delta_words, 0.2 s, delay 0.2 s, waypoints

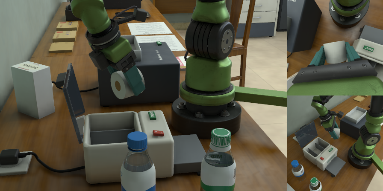R -38 300 790, 34 89 31, 59 6 -81, 62. Camera 427, -1 39 92, 100 1 0

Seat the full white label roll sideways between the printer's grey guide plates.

R left 7 up 18 near 46 tipnear 4 ccw 25 tipright 2 close 9
